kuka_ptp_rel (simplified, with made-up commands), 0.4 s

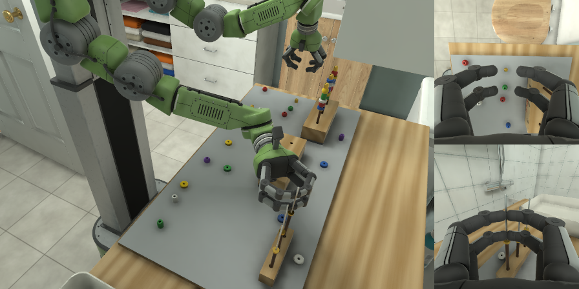R joints -17 -4 53 28 65 79 -10, 656 -265 163, 64 -77 -5, -77 -64 0, 0, tips 18 -7 130, 18 7 130, -18 7 130, -18 -7 130. L joints 9 -8 60 64 102 148 -76, 499 334 149, 0 29 -96, 100 0 0, 26, tips 18 21 131, 18 -21 131, -18 -21 131, -18 21 131. Torso joints 790. Base. Camera 713 -689 649, -36 68 -64, 88 47 0

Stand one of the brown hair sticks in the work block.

R: PTP_REL {A1 -7.39, A2 -11.21, A3 8.64, A4 7.12, A5 0.65, A6 2.53, A7 -5.44}
L: GRIP(26.2)
